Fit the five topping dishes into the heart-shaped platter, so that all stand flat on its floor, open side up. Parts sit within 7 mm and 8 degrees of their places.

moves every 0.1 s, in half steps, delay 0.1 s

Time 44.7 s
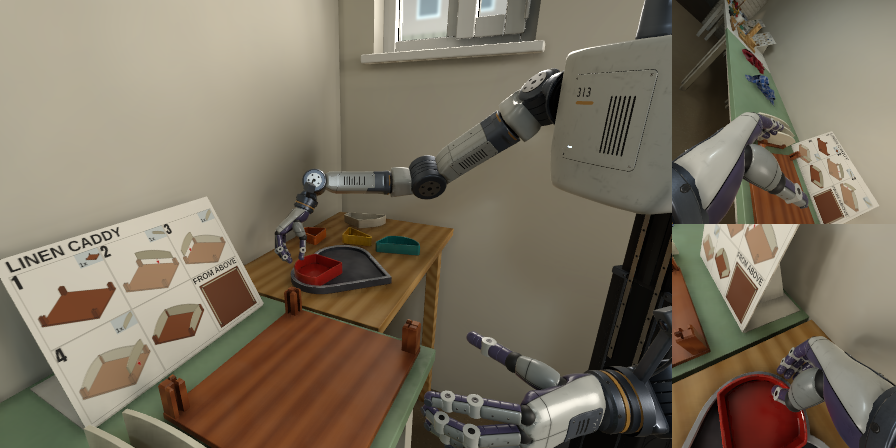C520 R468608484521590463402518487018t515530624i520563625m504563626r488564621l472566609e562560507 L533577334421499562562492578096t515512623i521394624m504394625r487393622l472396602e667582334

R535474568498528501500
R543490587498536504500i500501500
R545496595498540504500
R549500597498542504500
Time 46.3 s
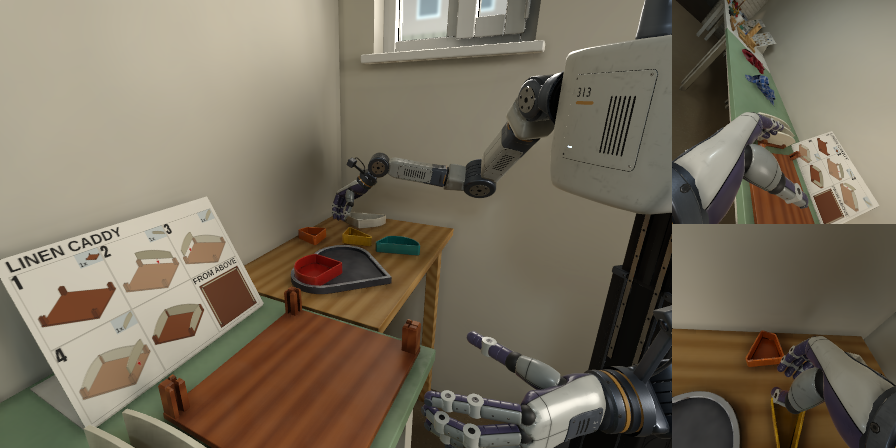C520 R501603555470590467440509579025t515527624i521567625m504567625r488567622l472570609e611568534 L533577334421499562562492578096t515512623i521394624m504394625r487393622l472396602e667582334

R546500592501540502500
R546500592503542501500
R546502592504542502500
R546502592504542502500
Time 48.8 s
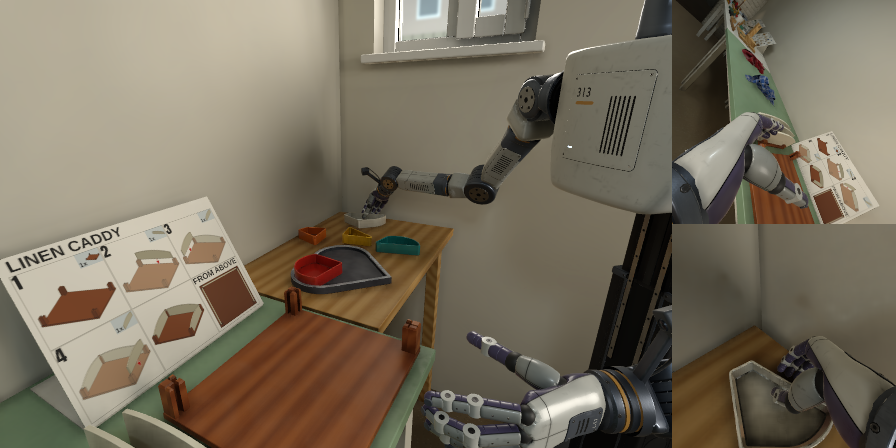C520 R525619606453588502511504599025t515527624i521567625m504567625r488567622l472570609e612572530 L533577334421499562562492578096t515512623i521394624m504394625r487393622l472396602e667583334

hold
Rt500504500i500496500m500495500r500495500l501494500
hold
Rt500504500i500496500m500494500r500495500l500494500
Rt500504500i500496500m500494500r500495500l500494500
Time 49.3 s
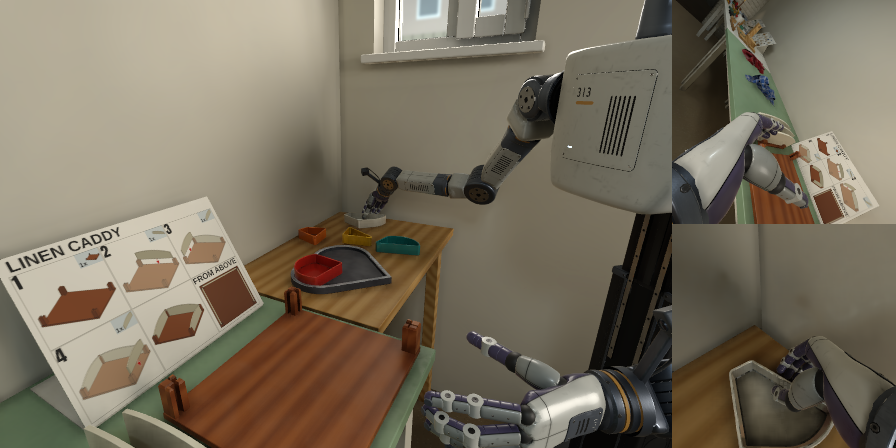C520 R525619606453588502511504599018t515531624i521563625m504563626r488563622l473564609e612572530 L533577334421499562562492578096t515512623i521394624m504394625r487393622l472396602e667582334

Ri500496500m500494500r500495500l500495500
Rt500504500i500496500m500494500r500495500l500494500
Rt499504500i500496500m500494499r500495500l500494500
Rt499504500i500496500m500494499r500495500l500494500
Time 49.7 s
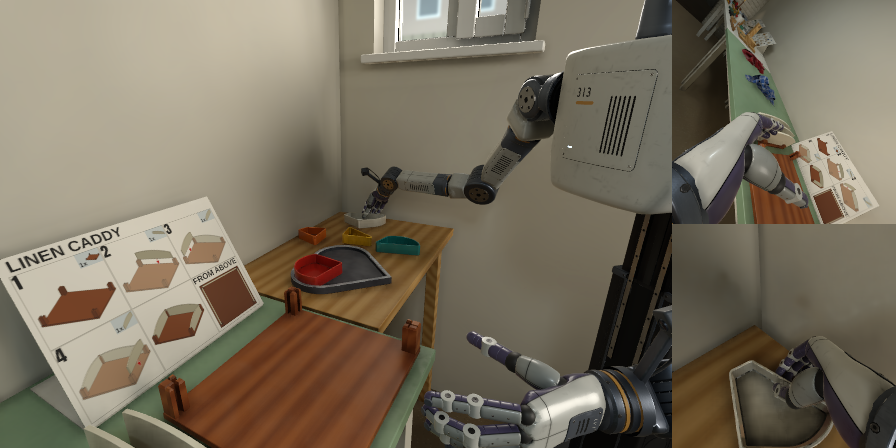C520 R525619606453588502511504599008t516535624i521559625m504556626r488557622l472558610e612572530 L533577334421499562562492578096t515512623i521394624m504394625r487393622l472396602e667582334

Rt500504500i500495500m500499500r500495500
Rt500504500i500495500r500496500
Rt501500500i500498500m500499500r500496500l500498500
Rt501514495i499493497m500495498r500496500l500498500
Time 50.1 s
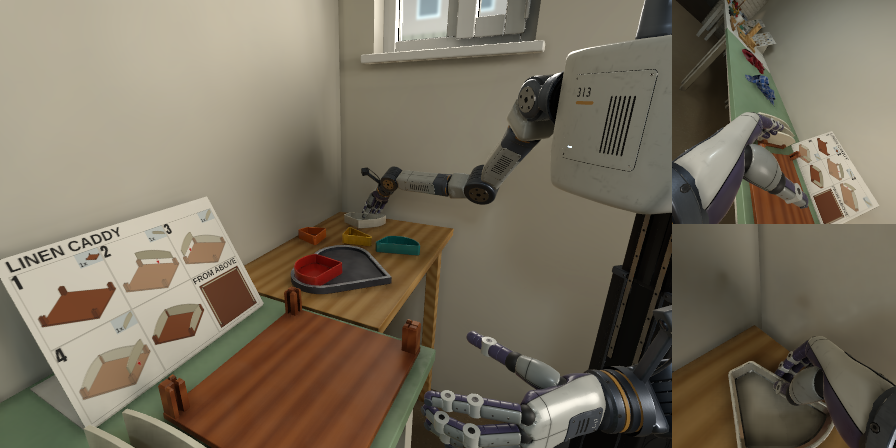C520 R525619606453588502511504599002t515538625i521555626m504554626r488552622l472553609e612572530 L533577334421499562562492578096t515512623i521394624m504394625r487393622l472396602e667582334

Rt503527487i499486493m501491496
Rt505537479i498481490m501489494
R500494500t505535480r501494497
R500484500i497481491m501489494r501493496l500499500
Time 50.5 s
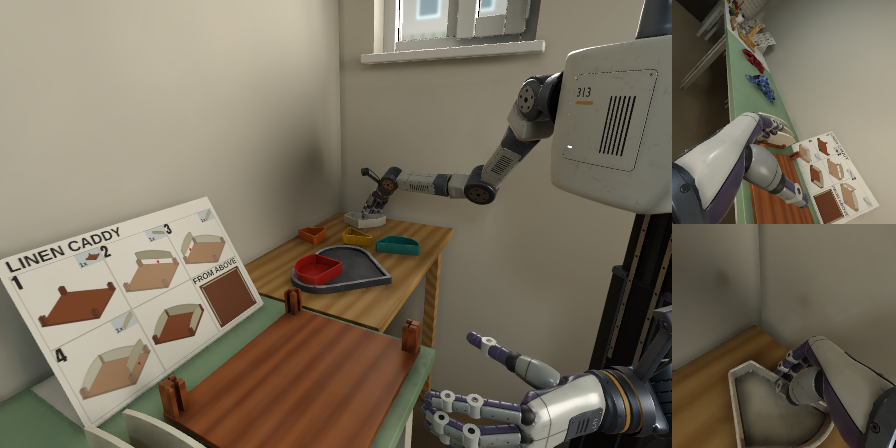C520 R525619606453588502511504599000t516540624i524554625m504552625r488550622l472551609e612572530 L533577334421499562562492578096t515512623i521394624m504394625r487393622l472396602e667582334

R500464500
R500442500t503535481e510488515
R498430489500496500500t503534481i498480490r501495498e517486518
R494434473500486500500
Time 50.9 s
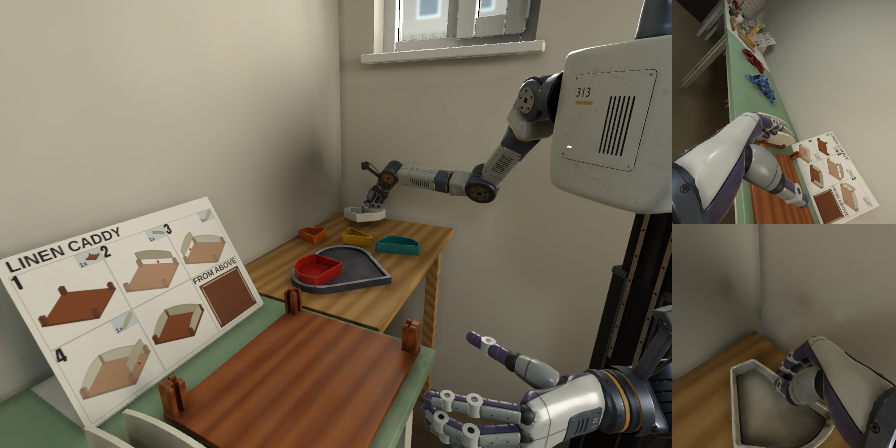C520 R525611606453588502511503599000t516540623i521555625m506552625r488548621l472550610e613571531 L533577334421499562562492578096t515512623i521394624m504394625r487393622l472396602e667582334

R486452447500474500500
R479470421498460501500
R475488399498450501500
R472496389498442501500
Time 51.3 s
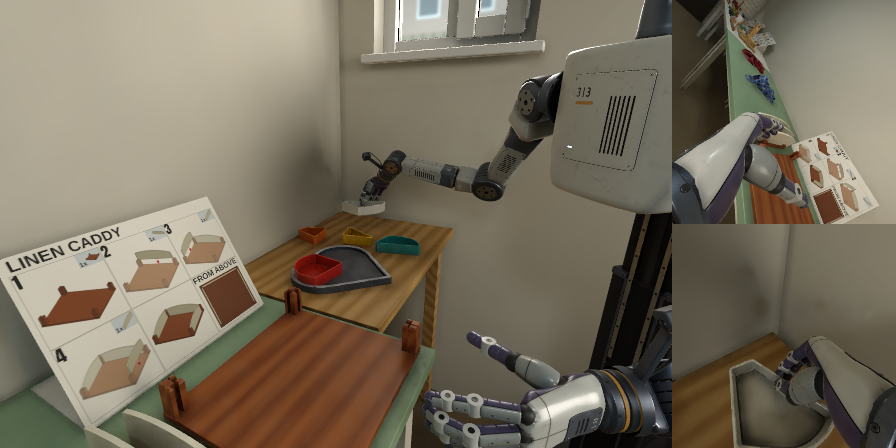C520 R521603594453588493491503600000t516540623i522554625m506552625r488548621l472550610e618570533 L533577334421499562562492578096t515512623i521394624m504394625r487393622l472396602e667582334

R470500386498440501500e536492507
R470500388498442501500e526486514
R469500387498442501500e518482517
R467500385498440501500
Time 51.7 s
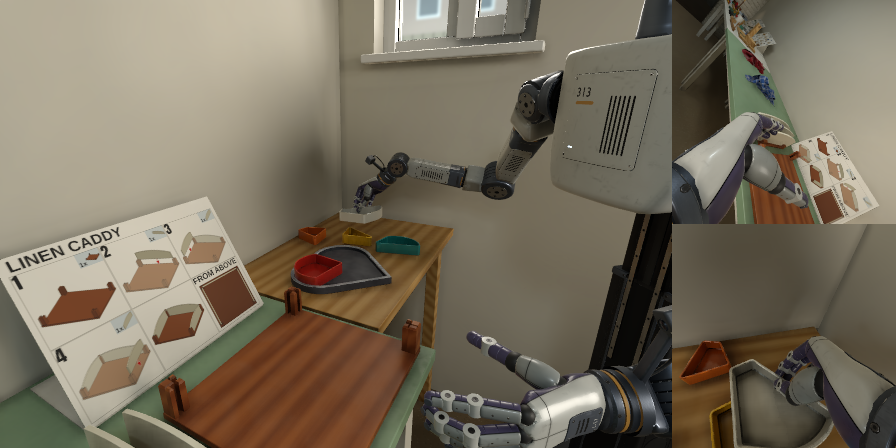C520 R516603571459588476454503589000t516540623i522554625m506552625r488548621l472550610e625569534 L533577334421499562562492578096t515512623i521394624m504394625r487393622l472396602e667582334

R467498385498440501500
R467498385498440501500
R469500387498442501500
R467498385498442501500
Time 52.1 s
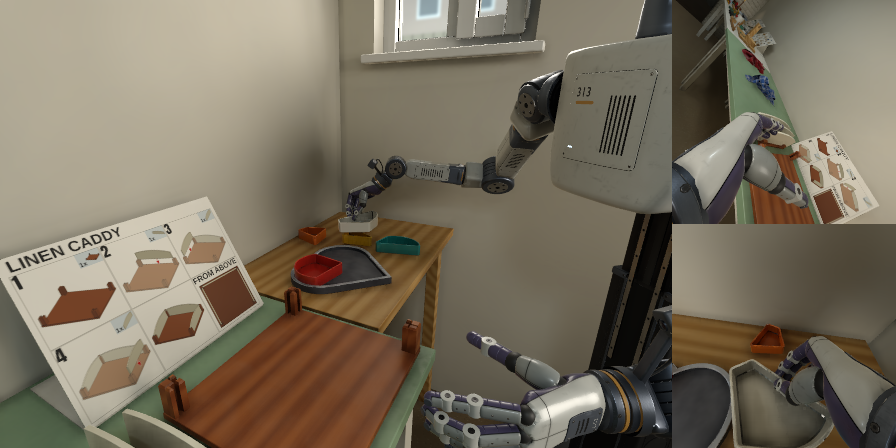C520 R509603545474588460419503559000t516540623i522554625m506552625r488548621l472550610e624565538 L533577334421499562562492578096t515512623i521394624m504394625r487393622l472396602e667582334

R467498385498442501500
R465498384498442501500
R466498386498442501500
R466498390497444499500
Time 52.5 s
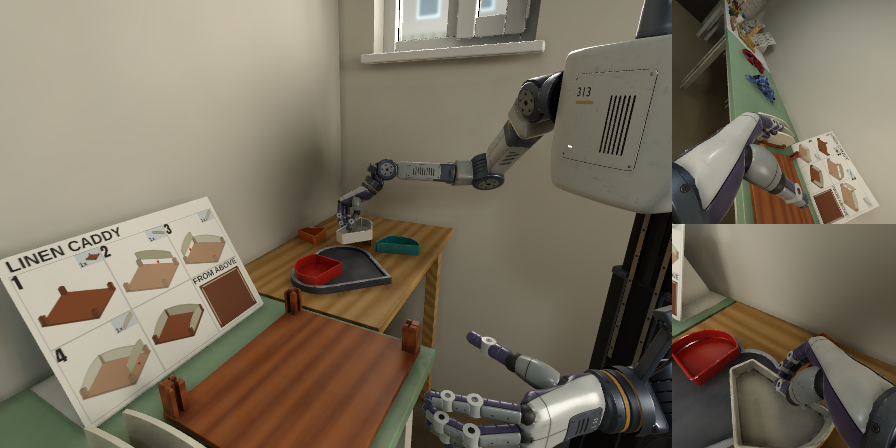C520 R504603522491588453403503524000t516540623i522554625m506552625r488548622l472550610e614563539 L533577334421499562562492578096t515512623i521394624m504394625r487393622l472396602e667582334

R471498404497452499500t502534481r501494497
R477500429498464501500
R486504454498478501500
R495506477
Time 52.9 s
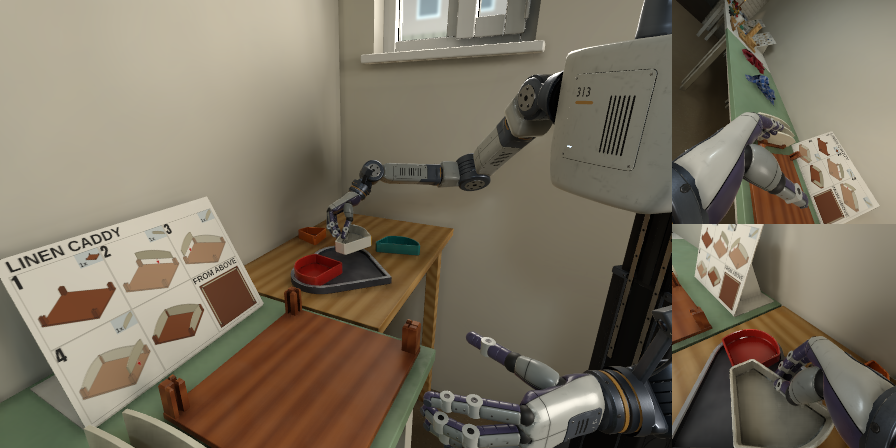C520 R500603507503587451400503499000t516540623i522554625m506552625r487548621l472550610e605563537 L533577334421499562562492578096t515512623i521394624m504394625r487393622l472396602e667582334

R499504496500498500500
hold
hold
hold
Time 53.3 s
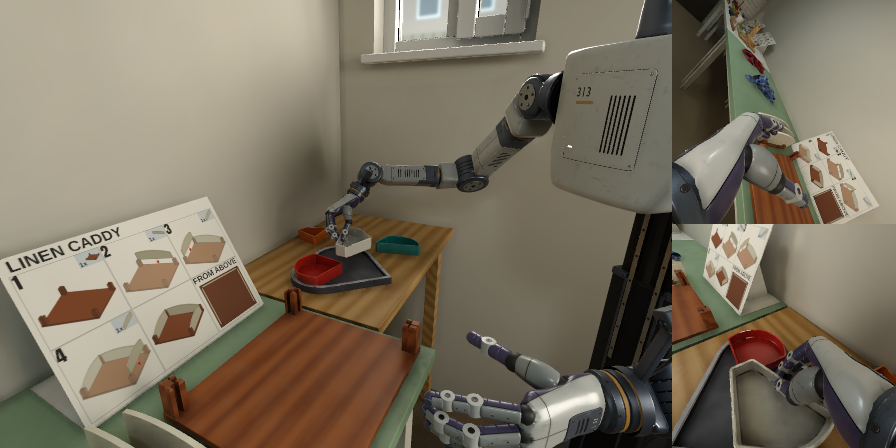C520 R499604506504587451400502496000t516540623i522554625m506552625r487547621l472550610e604564536 L533577334421499562562492578096t515512623i521394624m504394625r487393622l472396602e667582334

R500500500
R500504500500498500500
R501508502500496500500
R501510502500494500500
R501510502500494500500
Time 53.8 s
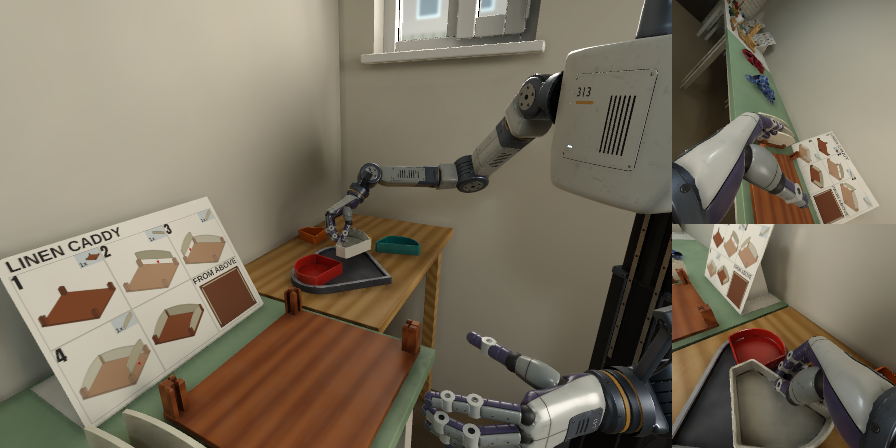C520 R499605506505587451400502495000t516540623i522554625m506552625r487547621l472550610e603564536 L533577334421499562562492578096t515512623i521394624m504394625r487393622l472396602e667582334

R500512500501496502500t501534481m499490495
R500510500
R500512500
R500510500
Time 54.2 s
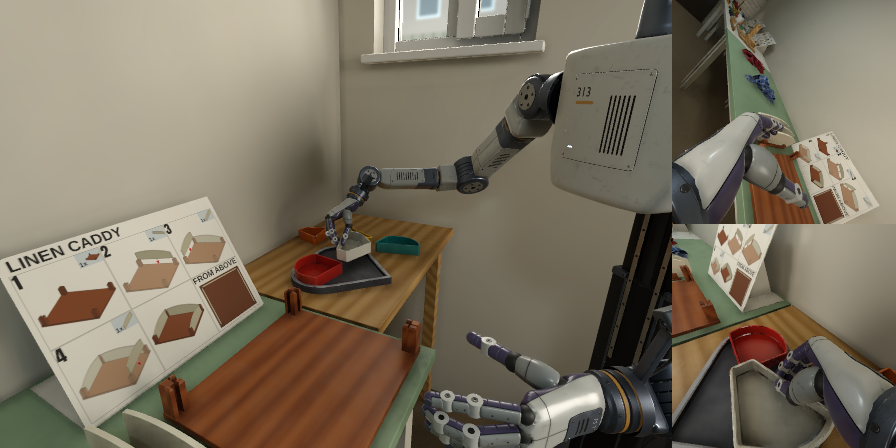C520 R499608506505588452400501492000t516540623i522554625m504551625r487547621l472550610e603565535 L533577334421499562562492578096t515512623i521394624m504394625r487393622l472396602e667582334

R500512500
R500510500
R502512499
R502510499i498479490m500491496
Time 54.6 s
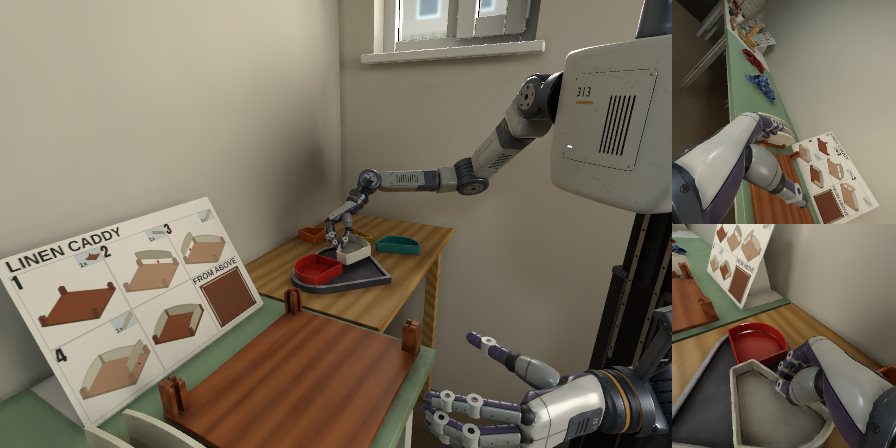C520 R499610506505588452400501492000t516540623i521554625m504551625r487547621l472550610e603566534 L533577334421499562562492578096t515512623i521394624m504394625r487393622l472396602e667582334

R501512502
R501510502
R500510500
R500510500
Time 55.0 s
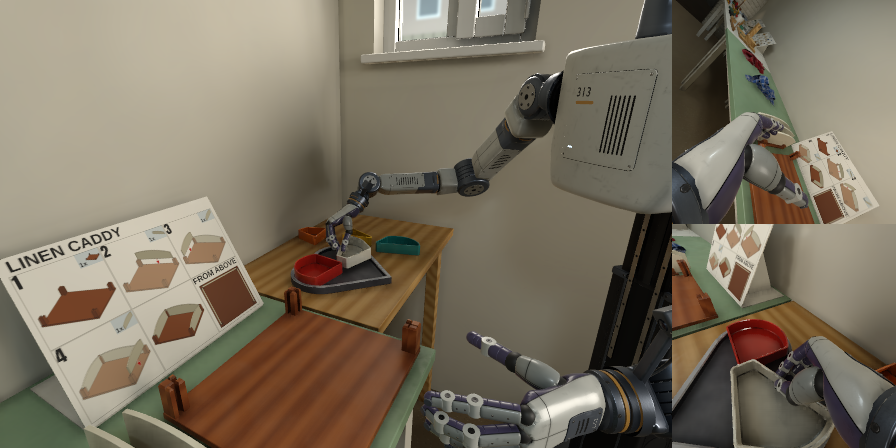C520 R500613506505588452400501492000t515540623i520555625m503551625r487547621l472550610e603567534 L533577334421499562562492578096t515512623i521394624m504394625r487393622l472396602e667582334

R502512499t501533482m502492496
R503510501500504500500
R504510502
R504510502
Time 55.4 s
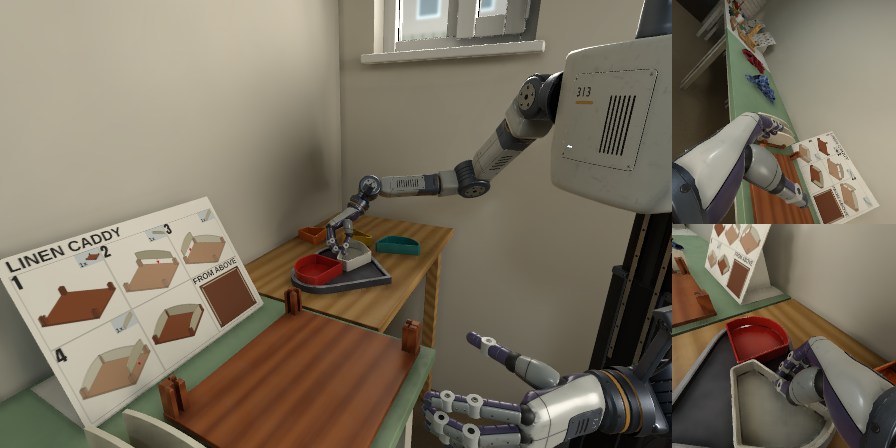C520 R500615506504587452400501494000t515540623i520555625m503551625r487547621l472550610e604568533 L533577334421499562562492578096t515512623i521394624m504394625r487393622l472396602e667582334

R501510502
R501508502
hold
hold
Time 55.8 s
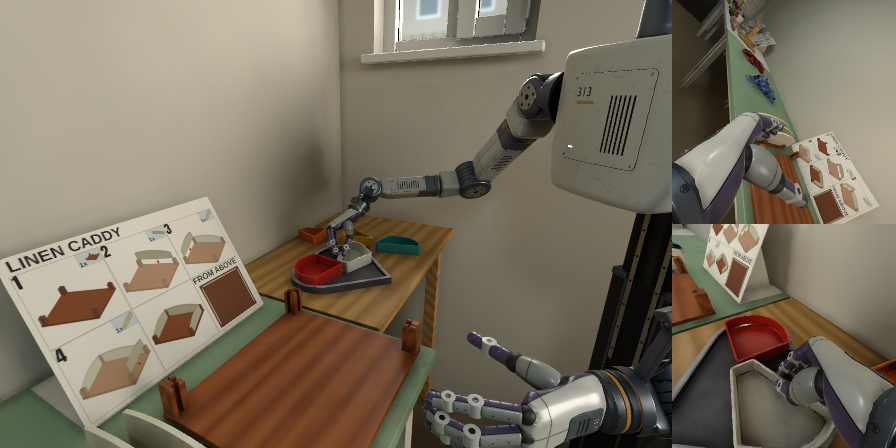C520 R500616506504588452400501494000t515540623i520554625m504551625r487547621l472550610e604568532 L533577334421499562562492578096t515512623i521394624m504394625r487393622l472396602e667582334

Rt499518493i500489496m501496498r501497498
Rt501500500i500499500m500499500r500499500
R501502502t500498500i500502500m500502500r500502500l500502500
Rt500497500i499504500m500504500r500505500l500505500
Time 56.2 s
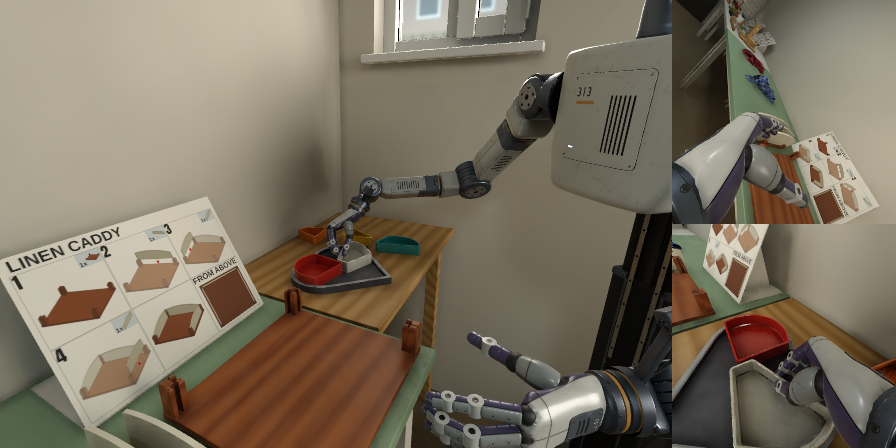C520 R500616506504588452400501494001t516538624i521556626m504552626r487548622l472550609e604568532 L533577334421499562562492578096t515512623i521394624m504394625r487393622l472396602e667582334

Rt499493499i500509499m500510500r499517501l500515501
Rt499492500i500509500m500511500r500513500l500512500
Rt499495500i500504500m500507500l500506499
Rt500498501r501503500l500504499
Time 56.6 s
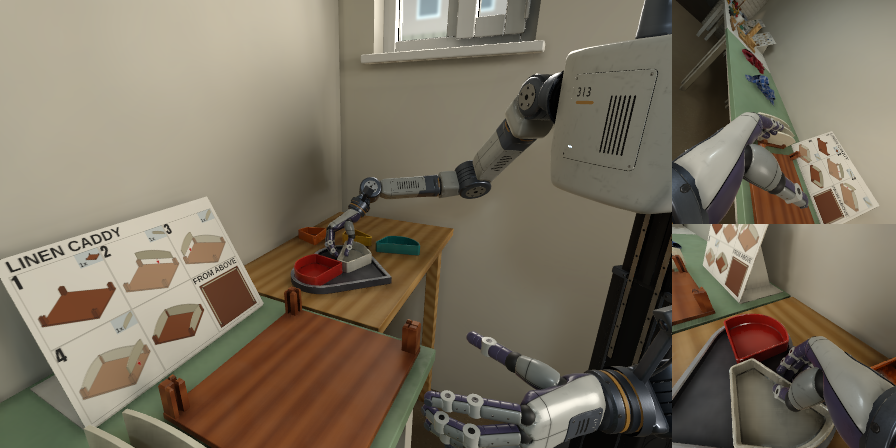C520 R500617506504588452400501494017t515531624i521564625m504562625r487562622l472563610e604568532 L533577334421499562562492578096t515512623i521394624m504394625r487393622l472396602e667582334

R500494500i500498500r500501500
R500484500r500501500
R498466501500502500500
R498446504500504500500
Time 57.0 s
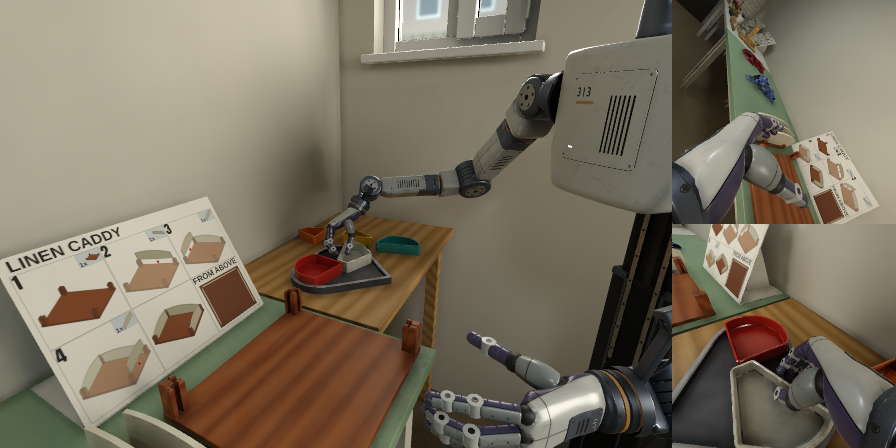C520 R500615506504588452400501494017t515530625i521563625m504563625r487563622l472566609e604568533 L533577334421499562562492578096t515512623i521394624m504394625r487393622l472396602e667582334

R495440515500512500500t500496500i500504500m500504500r500504500l500504500
R490450533500524500500
R481470551500540500500t500497500
R476488566500552500500
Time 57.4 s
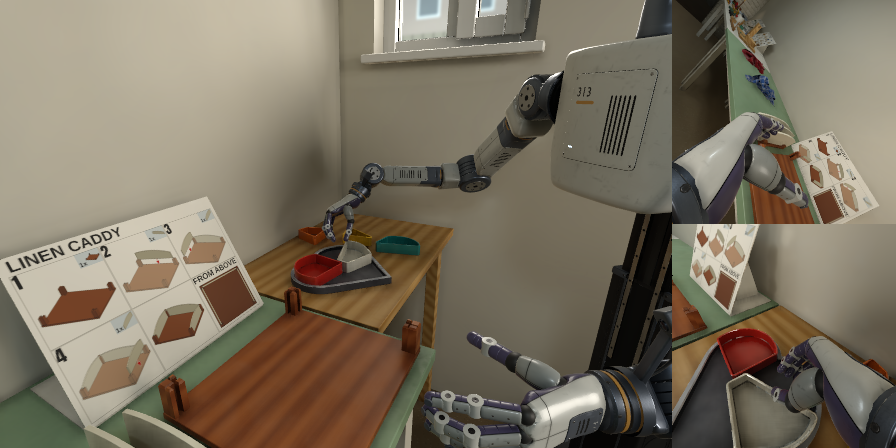C520 R498604510498588452400501506024t515527625i521566625m504566625r487567622l472569609e605564537 L533577334421499562562492578096t515512623i521394624m504394625r487393622l472396602e667582334

R473498572501558502500
R471500576501560502500
R471500576503562501500
R472500574503562501500
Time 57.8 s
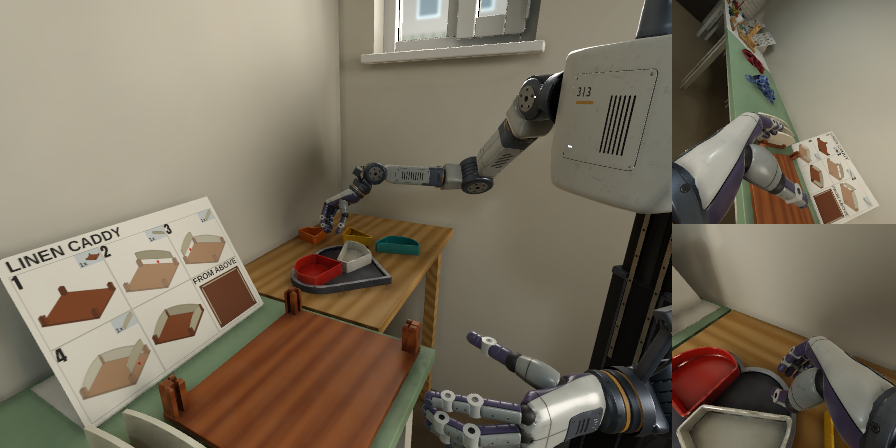C520 R492603525479588456410501544025t515527625i521566625m504567625r487567622l472570609e607566536 L533577334421499562562492578096t515512623i521394624m504394625r487393622l472396602e667582334

R472502574503562501500
R470502575502562499500
R470502575502562499500
R469500573503562498500
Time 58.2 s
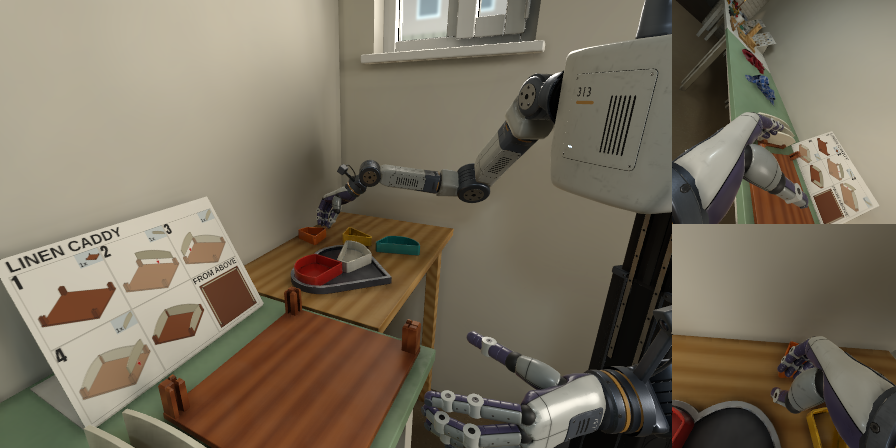C520 R486603541464588469436500577025t515527625i521566625m504567625r487567622l472570609e603571530 L533577334421499562562492578096t515512623i521394624m504394625r487393622l472396602e667582334

R468502571503562498500
R466502572503562498500
R468502571502560499500
R470502567502558499500
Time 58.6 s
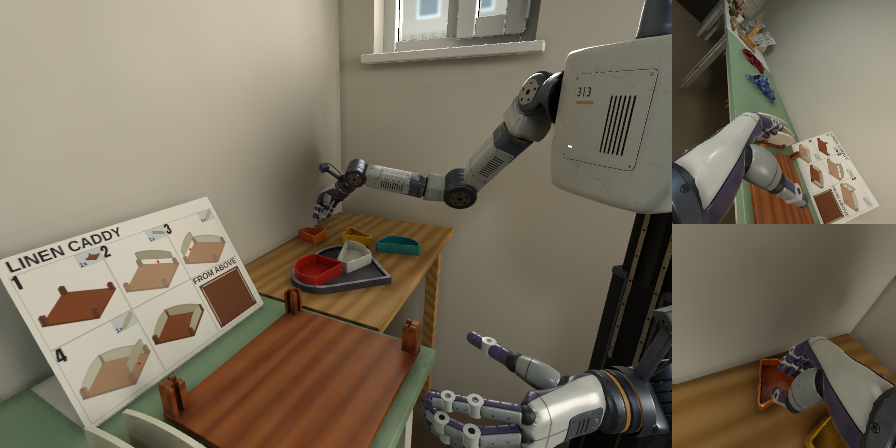C520 R480604556455589487473500596025t515527625i521566625m504567625r487567622l472570609e591572521 L533577334421499562562492578096t515512623i521394624m504394625r487393622l472396602e667582334

R475504557503550498500
R482510538503536498500
R489516519502520499500
R496520508
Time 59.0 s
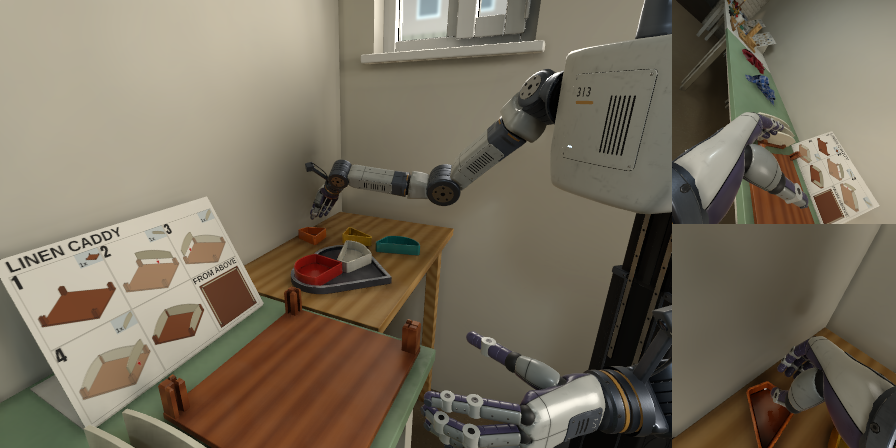C520 R475605567454589502502499600025t515527625i521566625m504567625r487567622l472570609e578568516 L533577334421499562562492578096t515512623i521394624m504394625r487393622l472396602e667582334

R499516503
hold
hold
R499502498
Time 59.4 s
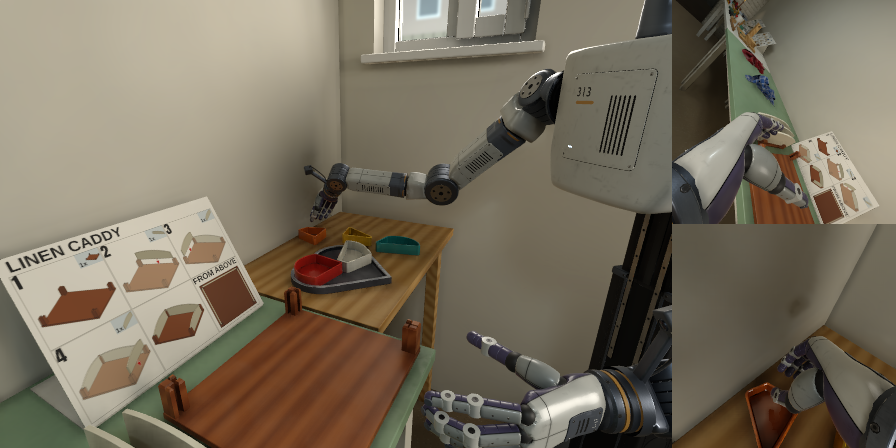C520 R475607567454589503504499600025t515527625i521566625m504567625r487567622l472570609e576567515 L533577334421499562562492578096t515512623i521394624m504394625r487393622l472396602e667582334

hold
R499502498
R499512498
R499528498
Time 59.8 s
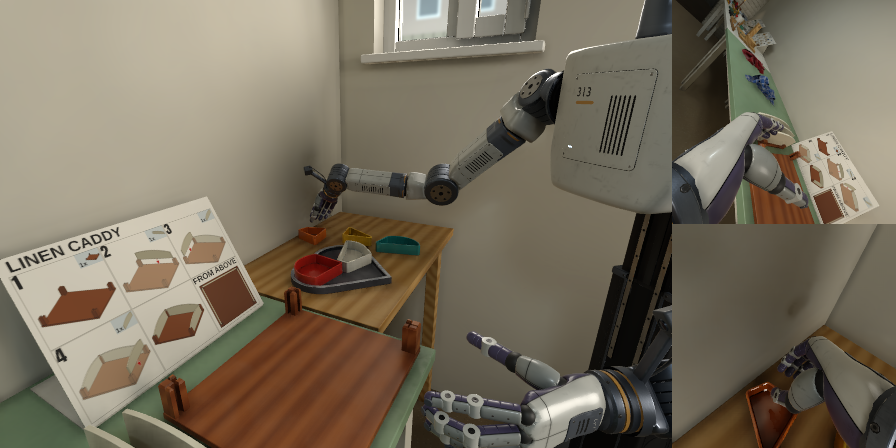C520 R475608567454589503504499600025t515527625i521566625m504567625r487567622l472570609e576567515 L533577334421499562562492578096t515512623i521394624m504394625r487393622l472396602e667582334

R499542498
R500548500
R500542500
R500532500
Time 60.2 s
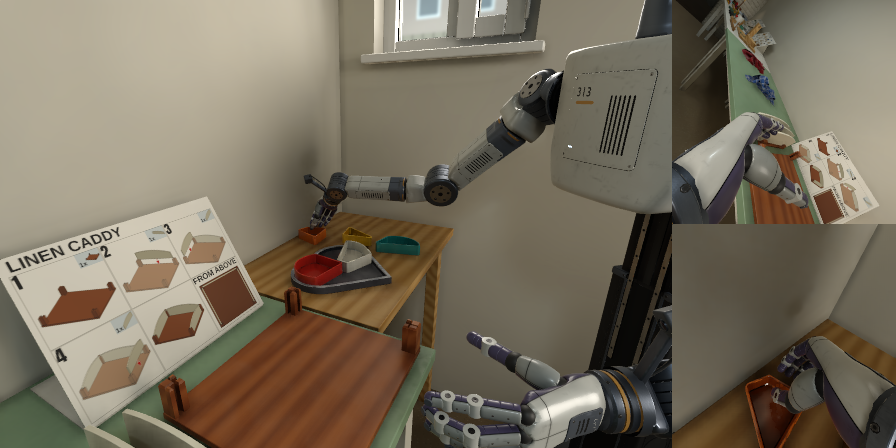C520 R475616567455589503504499600025t515527625i521566625m504567625r487567622l472570609e575568513 L533577334421499562562492578096t515512623i521394624m504394625r487393622l472396602e667582334

R500516500
hold
hold
Rt500506500i500496500m500495500r500495500l500495500
hold
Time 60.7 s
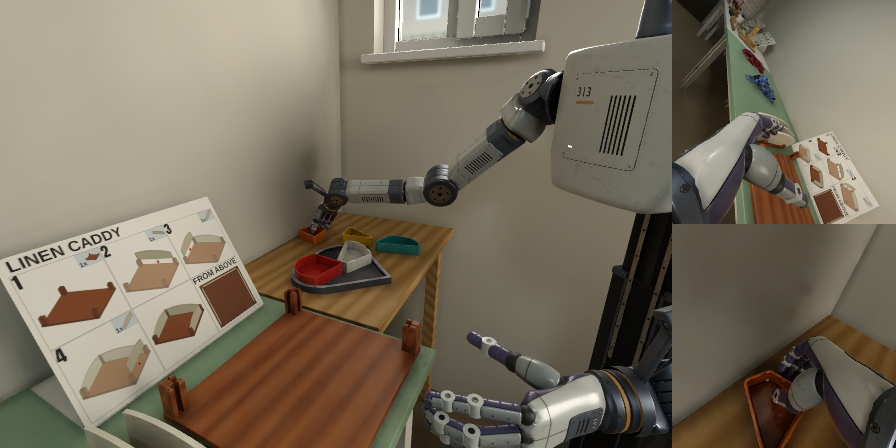C520 R475619567454589503504499600025t515527625i521566625m504567625r487567622l472570609e574568513 L533577334421499562562492578096t515512623i521394624m504394625r487393622l472396602e667582334

Rt500506500i500495500m500495500r500495500l501495500
Rt500505500i500495500m500494500r500495500l501495500
Rt500505500i500495500m500495500r500495500l500495500
Rt500505500i500495500m500494500r500495500l500495500
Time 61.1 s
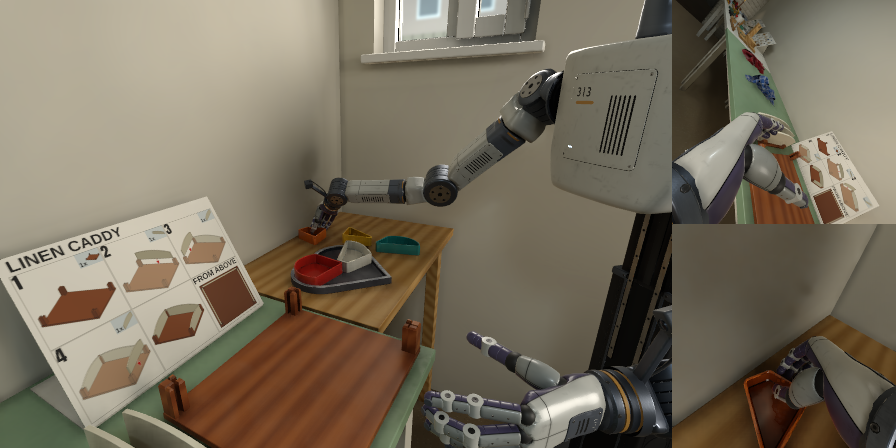C520 R475619567454589503504499600012t515534625i521561625m504561626r487561622l473564609e574568513 L533577334421499562562492578096t515512623i521394624m504394625r487393622l472396602e667582334

Rt500505500i500495500m500494500r500495500l500495500
Rt500505500i500495500m500494500r500495500l500495500
R500498500t500505500i501500500m500495500r500495500l500495500
R502490499t501514495i500492497m500497498r500495500l500495500
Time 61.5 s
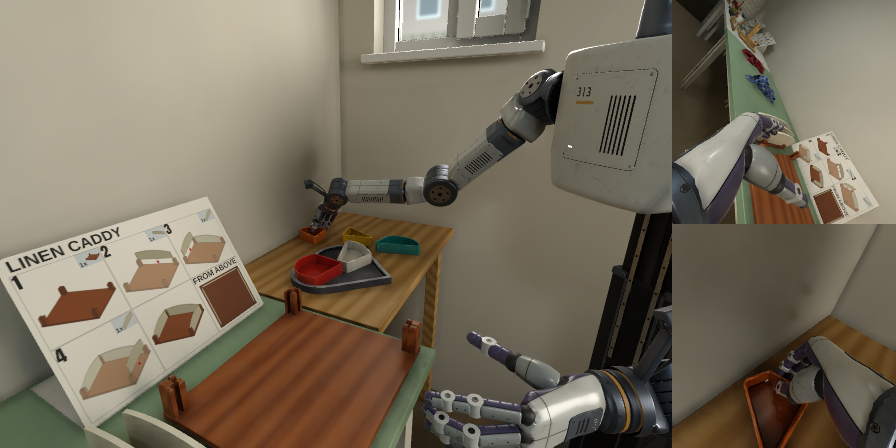C520 R475619567454589503504499600002t515539625i521556626m504554626r487555622l472557609e574568513 L533577334421499562562492578096t515512623i521394624m504394625r487393622l472396602e667582334

R503476498t503528486i499485493m501494495
R503452498t505537478i498479490m501490493
R505434497503498501500t505535479r501494497
R506432487501488502500t504535480i498479490m501488494r502493497l500498500e527506523
